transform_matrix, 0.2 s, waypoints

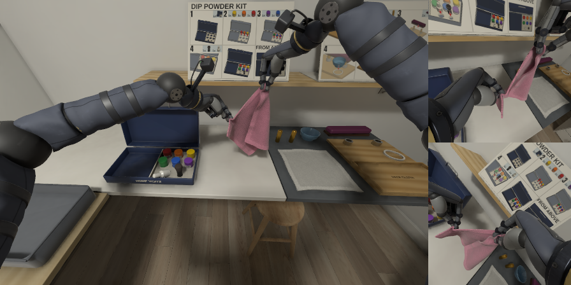R 621 -205 359, 15 6 -99, 93 32 16, 0, tips 13 40 125, 23 48 124, 8 52 127, -10 43 56, -22 42 51. L 600 -91 257, -13 -69 -71, -98 20 -1, 0, tips 7 -52 120, 18 -53 126, 6 -46 62, -10 -43 56, -22 -41 51. Base. Head -4 36. Camera 137 -6 497, 80 -6 -59, -7 -100 0
right matrix: -0.330 0.932 0.146 0.621 0.944 0.324 0.063 -0.205 0.012 0.159 -0.987 0.359; gripper: 0.000; thumb: 0.013 0.040 0.125; index: 0.023 0.048 0.124; middle: 0.008 0.052 0.127; ring: -0.010 0.043 0.056; little: -0.022 0.042 0.051
left matrix: -0.148 -0.980 -0.134 0.600 -0.697 0.199 -0.689 -0.091 0.702 -0.009 -0.712 0.257; gripper: 0.000; thumb: 0.007 -0.052 0.120; index: 0.018 -0.053 0.126; middle: 0.006 -0.046 0.062; ring: -0.010 -0.043 0.056; little: -0.022 -0.041 0.051
base: 0.000 0.000 0.000
head: -0.069 0.634

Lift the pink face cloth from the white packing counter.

right matrix: -0.318 0.934 0.161 0.623 0.948 0.313 0.055 -0.209 0.001 0.170 -0.985 0.364; thumb: 0.022 0.087 0.096; index: 0.017 0.030 0.114; middle: 0.003 0.026 0.110; ring: -0.010 0.042 0.056; little: -0.021 0.042 0.051
left matrix: -0.141 -0.980 -0.138 0.600 -0.707 0.198 -0.679 -0.089 0.693 0.002 -0.721 0.251; thumb: 0.021 -0.086 0.098; index: 0.027 -0.009 0.095; middle: 0.006 -0.044 0.063; ring: -0.011 -0.043 0.056; little: -0.021 -0.041 0.051
